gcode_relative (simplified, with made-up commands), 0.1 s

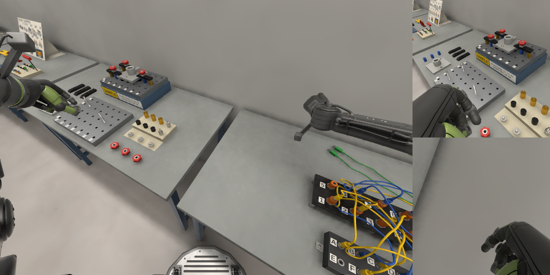R 617 -476 204, 30 -83 -47, 95 32 4, 48, tips 16 4 124, 15 90 125, 6 43 74, -10 40 66, -22 39 59. L 465 364 338, 30 -36 -89, -76 -65 0, 11, tips 17 -29 106, 17 -66 107, 7 -44 74, -10 -40 66, -21 -39 59. Base. Head 0 48. Camera 102 0 618, 67 0 -75, 0 -100 0

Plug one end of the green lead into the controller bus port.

T1 G91 G1 X-3.2 Y-4.5 Z-3.6 A3.1 B-0.6 C-2.4 S48.0
T2 G91 G1 X0.0 Y0.0 Z0.0 A0.0 B0.0 C0.0 S11.4
